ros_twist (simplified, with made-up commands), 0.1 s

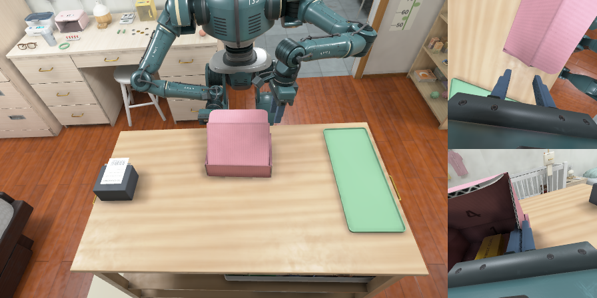R 472 -115 105, 99 -7 -16, -7 -100 0, 2. L 500 115 239, 10 -14 -99, -99 -15 -8, 42. Base. Camera 1147 20 867, -63 -8 -77, -3 100 -9

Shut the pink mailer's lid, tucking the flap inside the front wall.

right_twist: {linear: {x: 0.000, y: 0.000, z: 0.000}, angular: {x: 0.00, y: 0.00, z: 0.00}}
right_gripper: {position: 0.000}
left_twist: {linear: {x: -0.035, y: -0.189, z: -0.017}, angular: {x: 0.33, y: 0.42, z: -0.54}}
left_gripper: {position: 0.042}
cmd_vel: {linear: {x: 0.000, y: 0.000}, angular: {z: 0.00}}
